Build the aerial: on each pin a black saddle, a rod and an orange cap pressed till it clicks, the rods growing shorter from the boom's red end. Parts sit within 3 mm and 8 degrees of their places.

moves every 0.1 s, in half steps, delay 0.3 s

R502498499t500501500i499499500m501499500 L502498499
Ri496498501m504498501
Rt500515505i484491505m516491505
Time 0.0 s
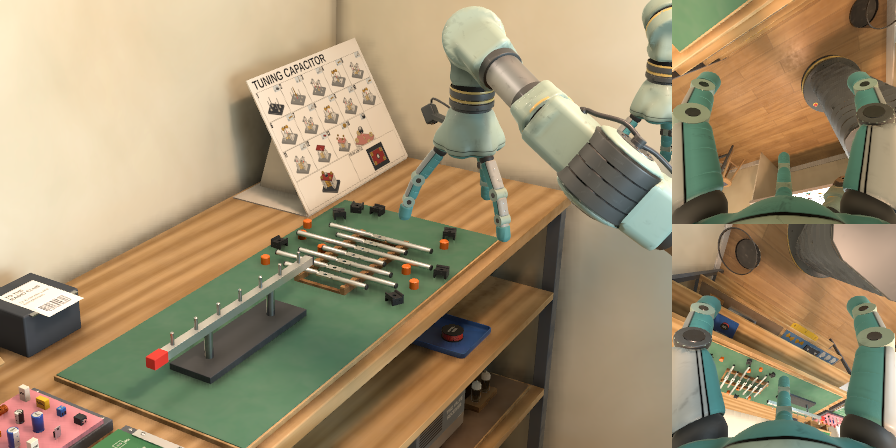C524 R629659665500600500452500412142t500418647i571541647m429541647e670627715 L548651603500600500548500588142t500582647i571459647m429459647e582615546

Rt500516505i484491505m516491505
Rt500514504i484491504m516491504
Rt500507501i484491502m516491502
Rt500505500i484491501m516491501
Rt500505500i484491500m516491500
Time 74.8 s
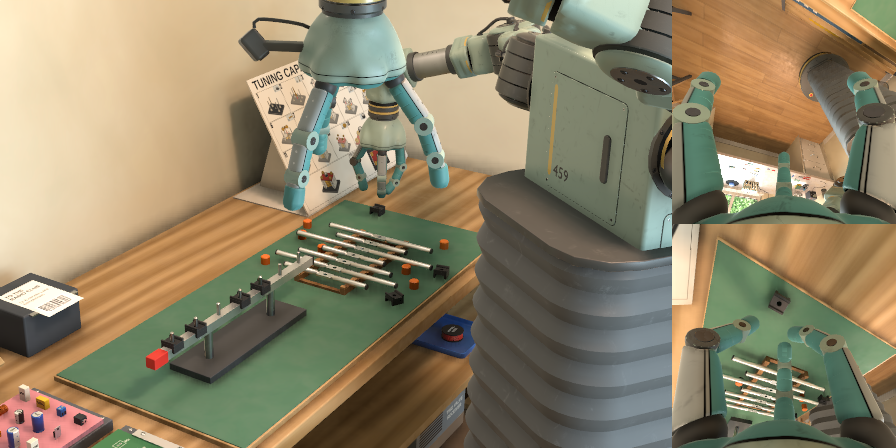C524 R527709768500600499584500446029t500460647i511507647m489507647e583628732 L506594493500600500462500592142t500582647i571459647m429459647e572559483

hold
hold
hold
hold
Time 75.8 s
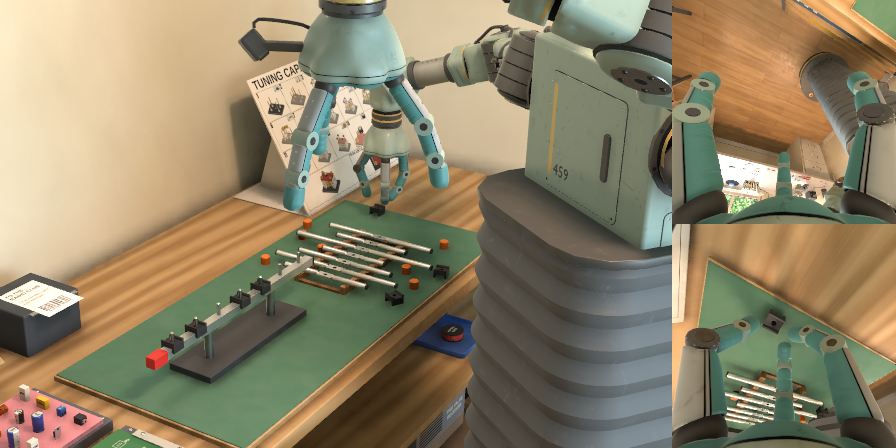C524 R528714771500600500584500446029t500460647i511507647m489507647e581631731 L506594493500600500462500592142t500582647i571459647m429459647e572559482

R502518499
hold
hold
hold
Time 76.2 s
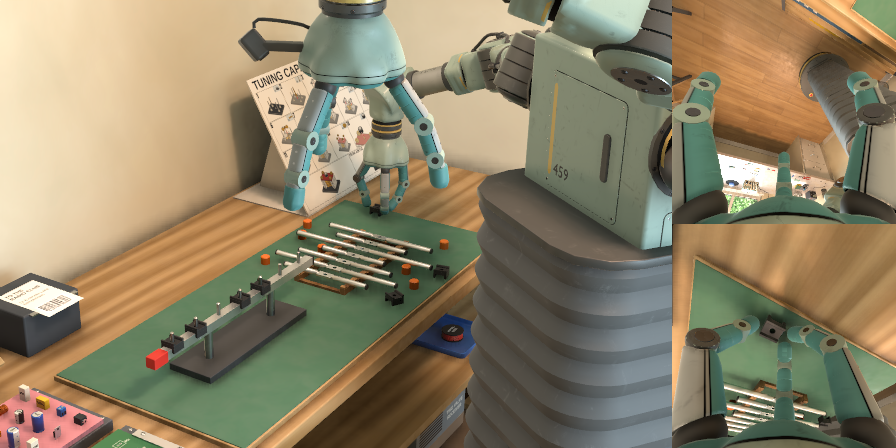C524 R528720771500600500584500446029t500460647i511507647m489507647e579634730 L506594493500600500462500592142t500582647i571459647m429459647e572559482

hold
Rt500508500i496498500m503497500
hold
Rt500508500i496498500m503497500
Rt500508499i498498499m503498499
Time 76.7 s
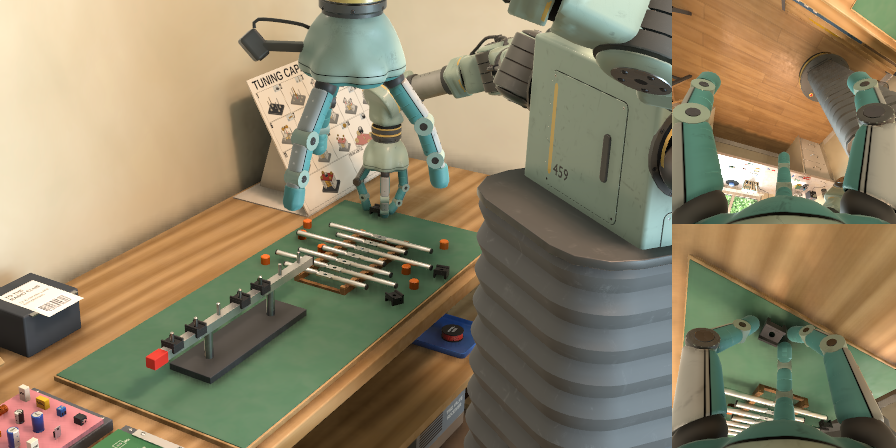C524 R528721771500600500584500446029t500460647i511507647m489507647e579635730 L506594493500600500462500592142t500582647i571459647m429459647e572559482

Rt500508500i498498499m503498499
Rt500508499i497497498m505497498
Rt500509499i496495497m505496498
Rt500511497i496493496m505495497
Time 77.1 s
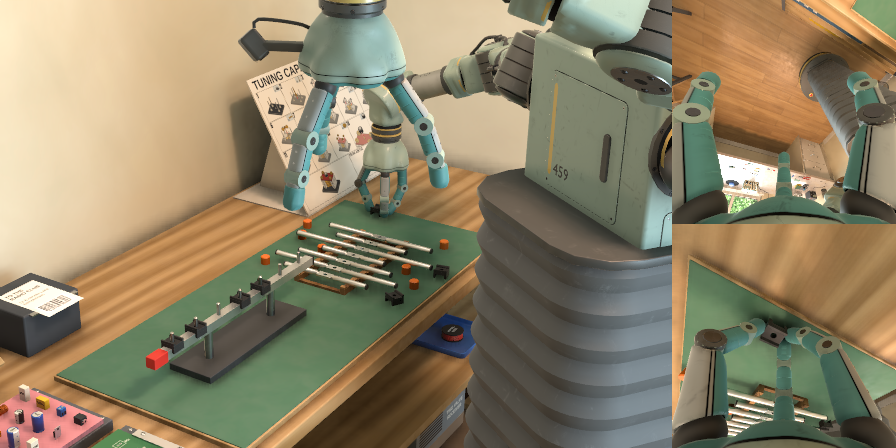C524 R528721771500600500584500446020t500467647i508505647m491505647e579635730 L506594493500600500462500592142t500582647i571459647m429459647e572559482

Rt500513496i495492496m504493497
Ri496491496m504492496
Rm504491496
hold
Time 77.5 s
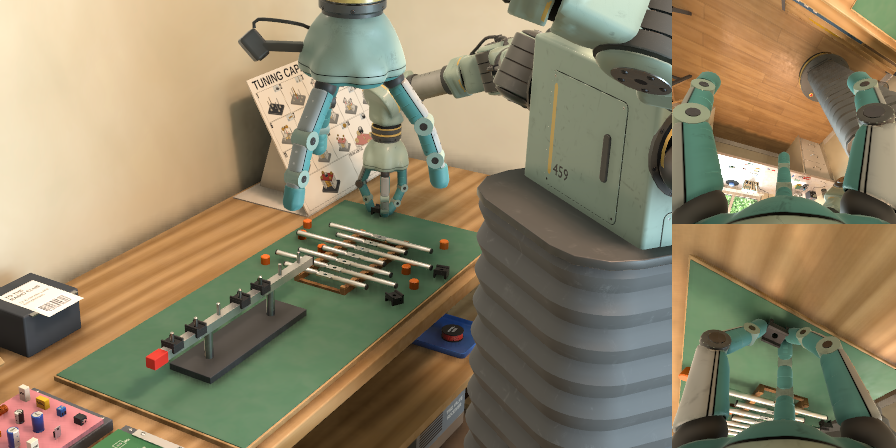C524 R528721771500600500584500446017t500470648i508506647m493506647e579635730 L506594493500600500462500592142t500582647i571459647m429459647e572559482

hold
R503476498
R500454493
R491430470
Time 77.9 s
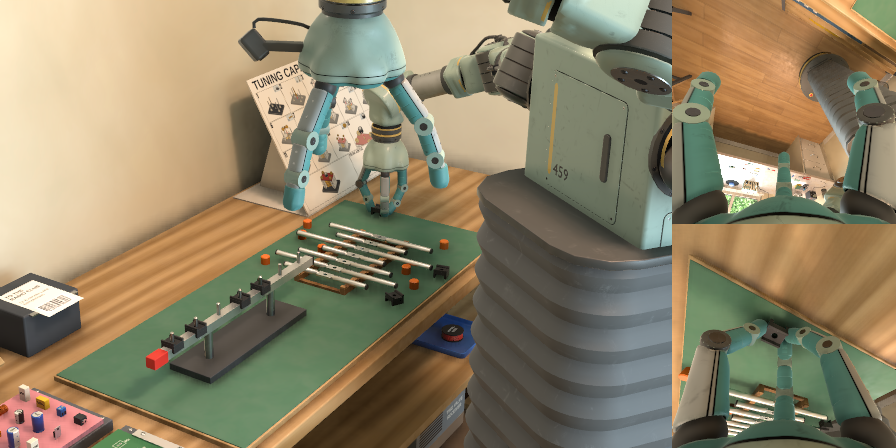C524 R528721771500600500584500446016t500470648i508505647m493505647e579635730 L506594493500600500462500592142t500582647i571459647m429459647e572559482

R481418441e533454508
R467418408e532458506
R458422381e524466504
R451430366e509470504
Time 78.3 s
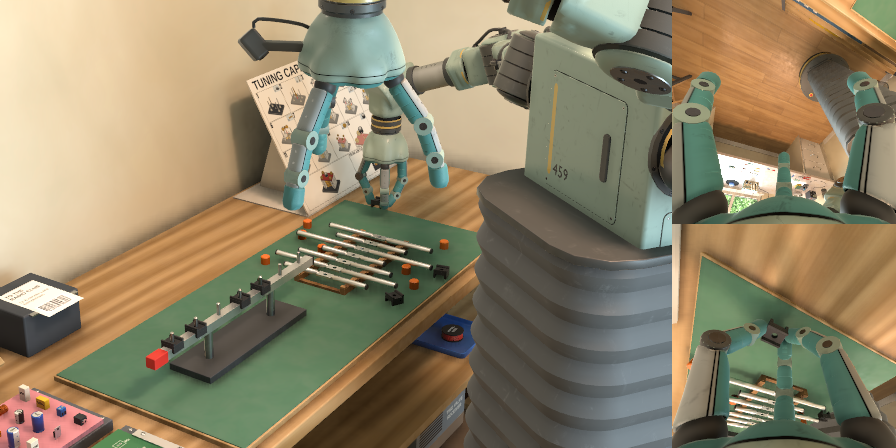C524 R528715770500600500584500446016t500470648i508505647m493505647e581632731 L506594493500600500462500592142t500582647i571459647m429459647e572559482

R448436358e493476504
R447442356e482480504
R446446355e470488504
R445448353
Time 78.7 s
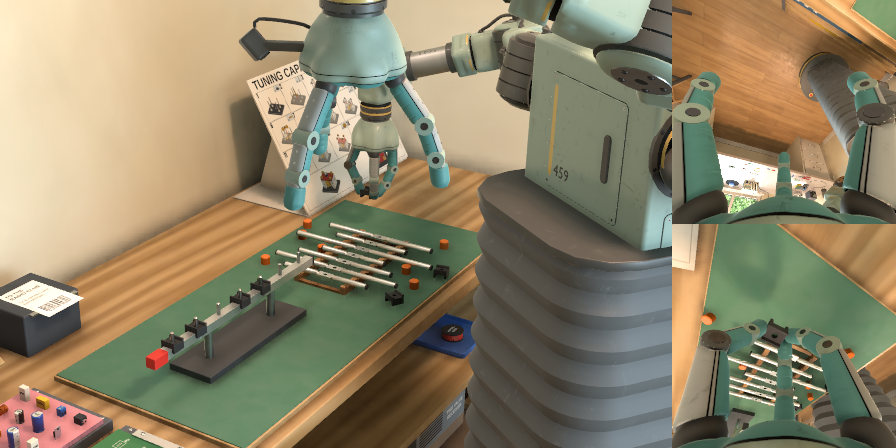C524 R521704753500600501584500446016t500470648i508505647m493505647e586626732 L506594493500600500462500592142t500582647i571459647m429459647e572559483

R447448352
R447450352
R447452352e416492500
R446456350e402492497
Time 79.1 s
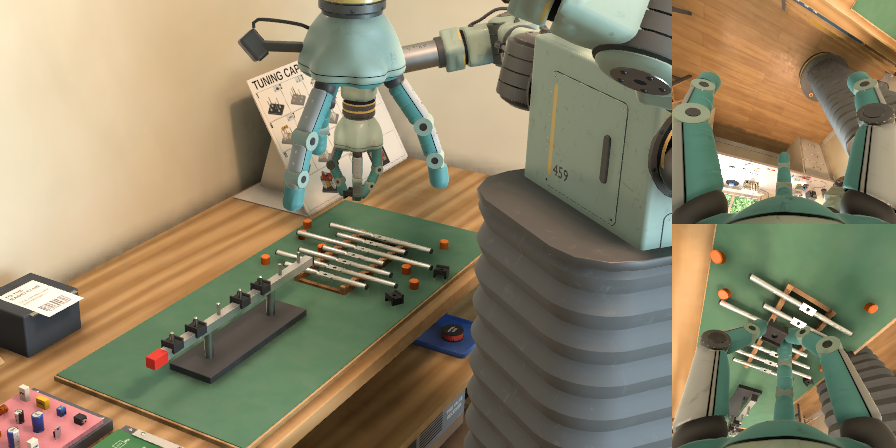C524 R512696731500600501584501446016t500470648i508505647m493505647e583623732 L506594493500600500462500592142t500582647i571459647m429459647e572559483

R446458350e392496491
R446464350
R445470348
R445482348
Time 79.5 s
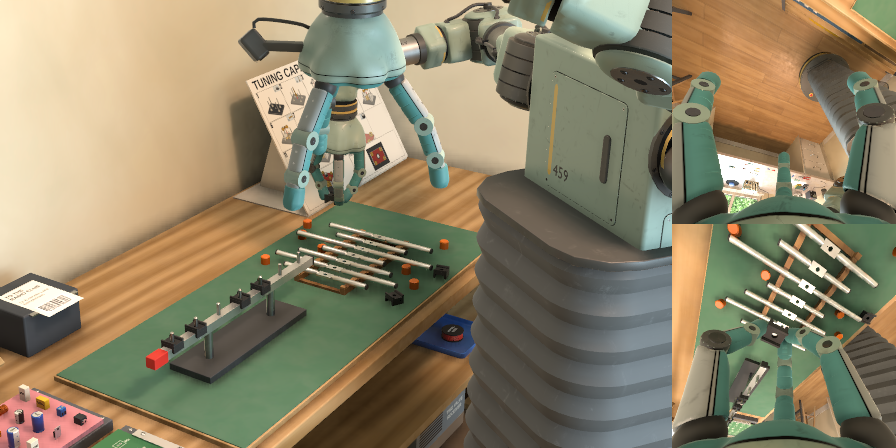C524 R504690709500600501584500446016t500470648i508505647m493505647e572622732 L506594493500600500462500592142t500582647i571459647m429459647e572559483

R448496354
R461522386
R475546424
R490554461
